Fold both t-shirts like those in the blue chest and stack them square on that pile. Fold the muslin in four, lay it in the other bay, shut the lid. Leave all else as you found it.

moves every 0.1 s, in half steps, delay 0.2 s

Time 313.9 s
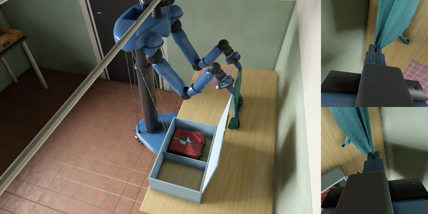C545 R607788559560577477572436472004e526809588 L633789627559577477428564527003e558807672

R551442481497500490500 L551440483495500491500
R547444482495500489500 L549444481495500491500
R545444483495500491500 L547446482497500490500
R543446483497500490500 L544446485497500490500
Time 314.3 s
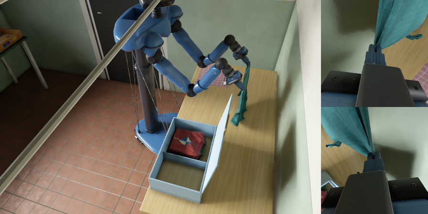C545 R620774554565571475567430474003e538797584 L646774622565572475433570525003e568795666

R541450484497500490500 L542448486497500490500
R539452484498500492500 L540452486497500490500
R537454485498500492500 L538454487498500492500
R534458488496500493500 L534458488496500493500
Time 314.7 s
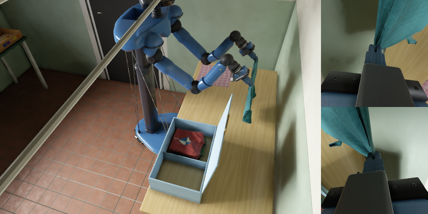C545 R630763550569567474562426476003e544788582 L656763618569567473437574524003e574786663

R519474492 L519474492
R504490499499500498500
L498500501
hold
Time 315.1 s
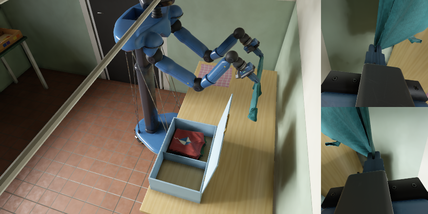C545 R635757548571565473560424477003e547783581 L661757617571565472439576523003e577781662

hold
hold
R500500500
hold
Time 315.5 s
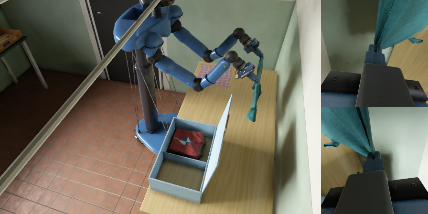C545 R634757548572564473560423477003e547783580 L661757617571564472440576523003e577781662

hold
hold
hold
hold
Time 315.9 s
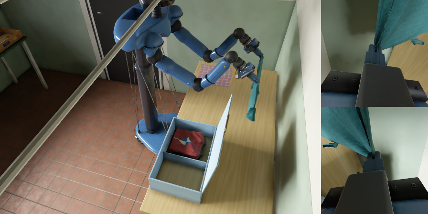C545 R634757548571564473560424477003e547783580 L661757617571564472440576523003e577781662

hold
hold
hold
hold
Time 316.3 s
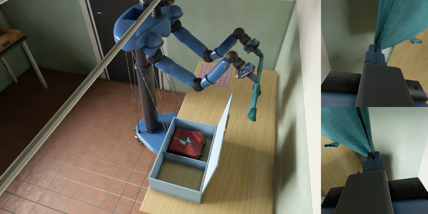C545 R634757548571564473560424477003e547783580 L661757617571564472440576523003e577781662

hold
hold
hold
hold
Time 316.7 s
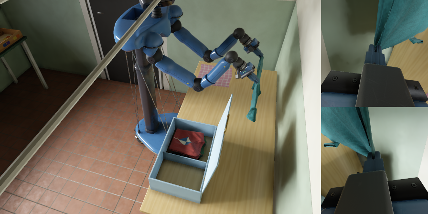C545 R634757548571564473560424477003e547783580 L661757617571564472440576523003e577781662

hold
hold
hold
hold
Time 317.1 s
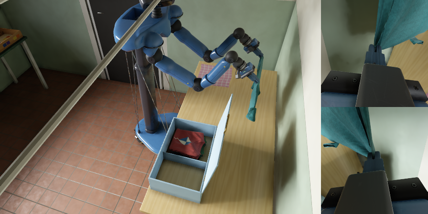C545 R634757548571564473560424477003e547783580 L661757617571564472440576523003e577781662

hold
hold
hold
hold
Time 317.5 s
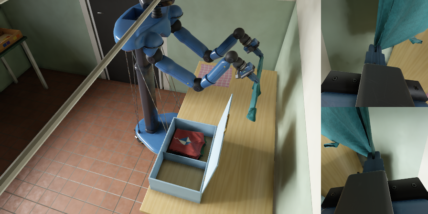C545 R634757548571564473560424477003e547783580 L661757617571564472440576523003e577781662

hold
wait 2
R504524499501500502500 L504522499502500501500
R506546498501500504500 L508546498504500505500
R498550501502500506500 L500550500502500506500
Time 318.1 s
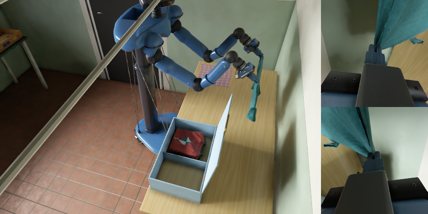C545 R634758548571564473560424477003e547783580 L661758617571565472440576523003e577781662

R485544505502500506500 L485542506501500504500
R464538513502500506500 L463538515501500504500
R445534520502500506500 L444532521502500506500
R438534524502500506500 L438534522502498506500
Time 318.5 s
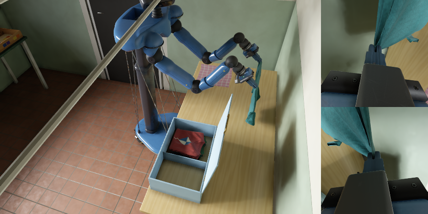C545 R633769549568568474564427476003e544788582 L659769617568568474436573524003e575786664

R440538522502500506500 L440538522502498506500
R444542521504500505500 L444542521504500505500
R445546520504500505500 L447546520504500505500
R445548520502500506500 L447548520502500506500
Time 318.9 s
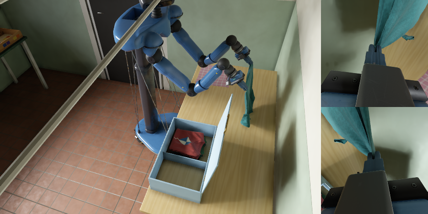C545 R620777554566571475566430475003e537798584 L646777622566571475433570525003e568796667

R445550520502500506500 L444548523502500506500
R444550523502500506500 L442550523502500506500
R442550523502500506500 L442550521502500506500
R442552521502500506500 L442552521504500505500
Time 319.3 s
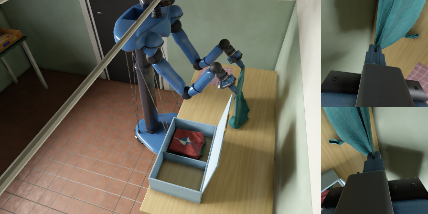C545 R608788558563574476569433473003e527807588 L634788627563574476431567526003e559805671

R442554521502500506500 L442554521504500505500
R442556521502500506500 L442556521502500506500
R442556521502502508500 L442556521502500508500
R442556521504500507500 L442556521502500508500
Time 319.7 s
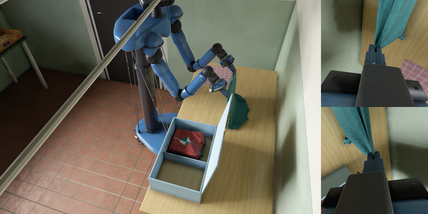C545 R595800564560577477572436473003e514816593 L621800632560577477428564527003e548814678

R440556524504500505500 L440556524502500506500
R440558522502500506500 L440558524504500505500
R442558521502500508500 L442556521504500507500
R442558521502500508500 L444556521502500508500
